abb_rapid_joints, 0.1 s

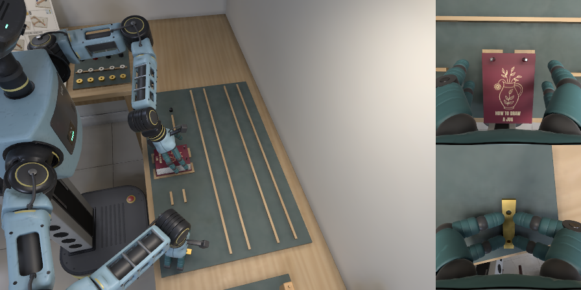R joints 61 87 -81 122 -102 74 -33, 363 -360 803, 0 0 -100, -36 -93 0, 9, tips 19 -12 108, 19 13 108, -19 13 108, -19 -12 108. L joints 97 9 -105 109 -111 79 14, 413 -46 870, 39 0 -92, -1 -100 0, 112, tips 19 64 131, 19 -64 131, -19 -63 132, -19 63 132. Torso joints 639. Base. Camera 384 -607 1711, 17 55 -82, 97 -23 5
T_ROB_R: MoveAbsJ [61.2,87.1,-80.6,121.8,-101.9,74.2,-32.8], vmax, fine, tool0;
T_ROB_R: g_MoveTo 9.1;
T_ROB_R: Set_thumb [18.6,-12.0,108.5];
T_ROB_R: Set_index [18.6,13.3,108.3];
T_ROB_R: Set_middle [-18.6,13.0,107.9];
T_ROB_R: Set_ring [-18.6,-12.2,108.1];
T_ROB_L: MoveAbsJ [96.8,8.6,-105.0,108.9,-111.3,79.2,14.3], vmax, fine, tool0;
T_ROB_L: g_MoveTo 111.7;
T_ROB_L: Set_thumb [18.6,64.0,131.1];
T_ROB_L: Set_index [18.6,-63.9,131.3];
T_ROB_L: Set_middle [-18.6,-63.2,131.7];
T_ROB_L: Set_ring [-18.6,63.4,131.6];
Set_torso [639.3];
Set_base [0.0,0.0,0.0];

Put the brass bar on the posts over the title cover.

T_ROB_R: MoveAbsJ [61.2,87.0,-80.7,121.7,-101.9,74.1,-32.8], vmax, fine, tool0;
T_ROB_R: g_MoveTo 3.3;
T_ROB_R: Set_thumb [18.6,-9.3,107.9];
T_ROB_R: Set_index [18.6,10.5,106.6];
T_ROB_R: Set_middle [-18.6,10.0,106.9];
T_ROB_R: Set_ring [-18.6,-9.5,106.5];
T_ROB_L: MoveAbsJ [96.8,8.5,-105.0,108.9,-111.3,79.2,14.2], vmax, fine, tool0;
T_ROB_L: g_MoveTo 111.6;
T_ROB_L: Set_thumb [18.6,63.1,131.0];
T_ROB_L: Set_index [18.6,-64.2,131.2];
T_ROB_L: Set_middle [-18.6,-62.8,131.6];
T_ROB_L: Set_ring [-18.6,63.0,131.6];
Set_base [-0.2,-0.2,0.0];
